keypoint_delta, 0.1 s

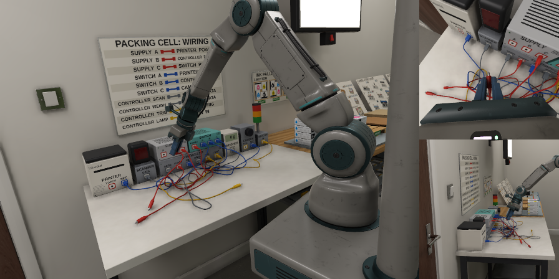R -166 270 924, -46 86 22, 43 0 90, 11. Base. Camera 415, -3 25 97, 99 10 0

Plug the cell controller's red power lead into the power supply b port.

R497513521520498547521498521 B500500500
